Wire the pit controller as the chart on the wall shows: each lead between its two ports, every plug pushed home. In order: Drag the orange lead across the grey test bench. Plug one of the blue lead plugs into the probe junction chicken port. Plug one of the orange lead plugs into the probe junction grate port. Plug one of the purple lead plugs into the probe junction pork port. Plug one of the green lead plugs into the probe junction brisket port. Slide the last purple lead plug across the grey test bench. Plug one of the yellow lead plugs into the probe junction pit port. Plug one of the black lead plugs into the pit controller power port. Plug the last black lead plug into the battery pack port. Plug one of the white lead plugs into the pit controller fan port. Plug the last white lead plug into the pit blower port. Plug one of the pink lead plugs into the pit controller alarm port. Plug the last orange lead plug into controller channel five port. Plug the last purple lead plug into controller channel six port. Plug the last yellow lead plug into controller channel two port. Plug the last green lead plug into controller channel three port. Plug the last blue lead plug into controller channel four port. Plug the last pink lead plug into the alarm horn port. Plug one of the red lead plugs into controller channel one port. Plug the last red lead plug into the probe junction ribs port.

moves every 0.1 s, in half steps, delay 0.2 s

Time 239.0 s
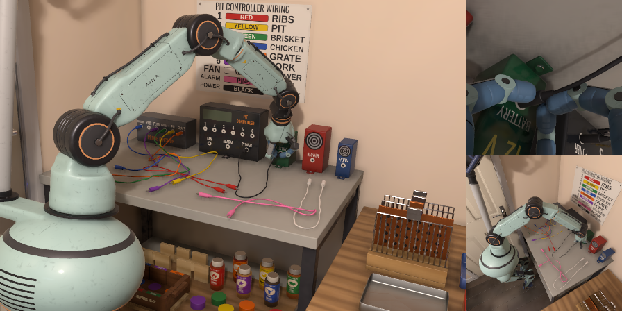C518 R541623641500590543400499502008t500483636i506508629m494506631e479525571

R499496508t500508493i498496499m501497497
R497496503t500499496i508502502m492503500
R496496498t500496497i512504503m488505501
R495496494i514505504m489506502
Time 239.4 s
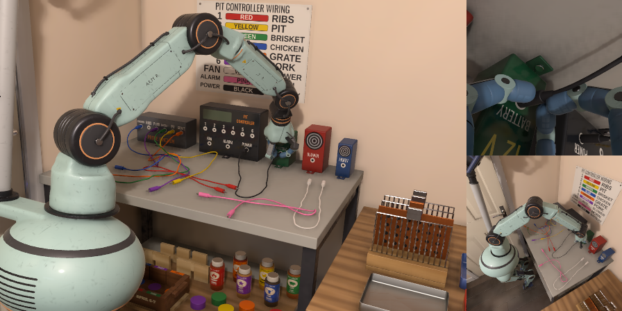C518 R541623641500590543400499502008t500482636i506507629m493505631e479524571

R495498491t500498498i513503504
R498500494t500499498m498501501
Rt500500499i503500501
Rt500501500i499499500
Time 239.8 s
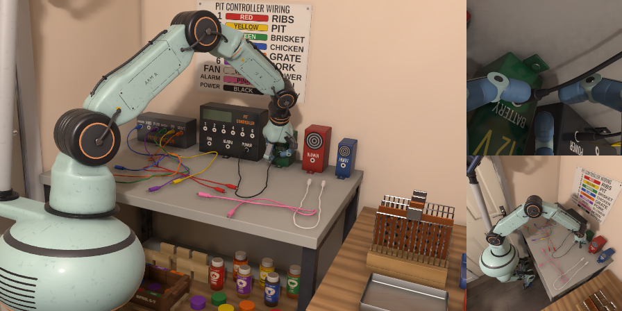C518 R540623640500590544400500502028t500478633i520512633m482511632e478522570

Ri498499499
Ri497499499
hold
hold
R501474486i498499499
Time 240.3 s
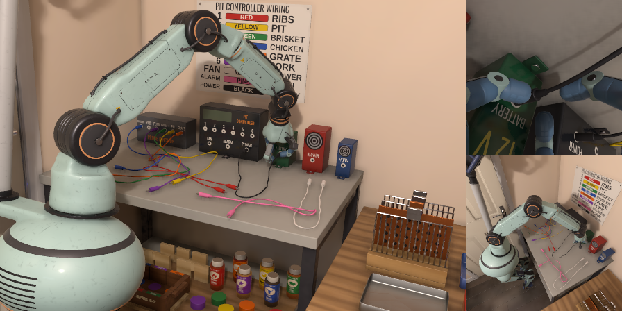C518 R540623640500590544400500501028t500478633i520511633m482511633e478522570

R503446470499502498500
R515436453493506498500
R530444437485512497500i500500501
R546464425472518495500
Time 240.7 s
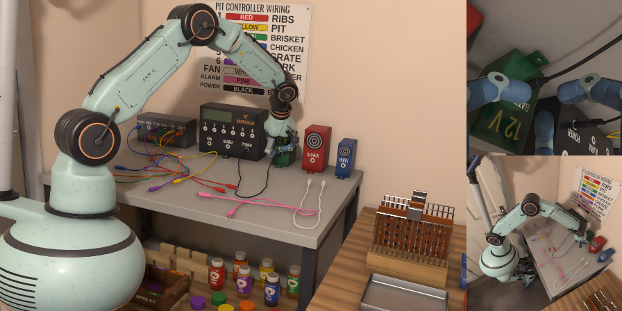C518 R541615635502590543400501503026t500479633i518511632m482511633e476518567

R555488423464524495500i501500500
R559514428459526496500
R559536433459524496500
R554558443465518496500
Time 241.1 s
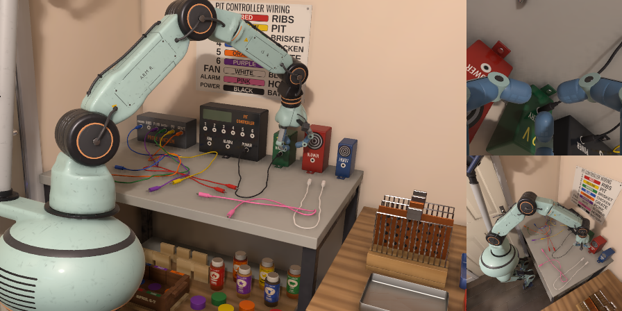C518 R551609619510597522402506517026t500479633i518511633m482510633e476515563

R544572454470510497500
R528572468
R512562484494500500500
R503538495
